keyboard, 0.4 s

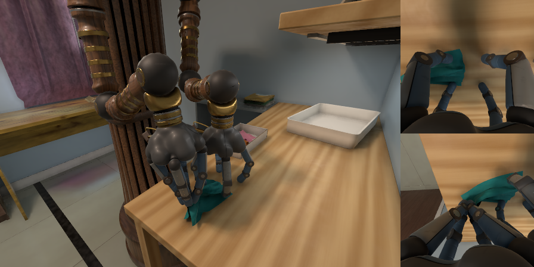R -43 312 349, 15 98 -13, 99 -14 6, 4, tips 0 -10 184, 9 0 183, -3 13 182, -9 1 183. L 54 359 470, 1 100 1, -6 -1 100, 93, tips 0 56 179, 57 -1 179, 0 -56 179, -57 0 179. Base. Camera 1178, -1 40 92, 100 4 0

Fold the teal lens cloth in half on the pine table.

R> x4 L> d3 w3 x1 index 0 0 -1
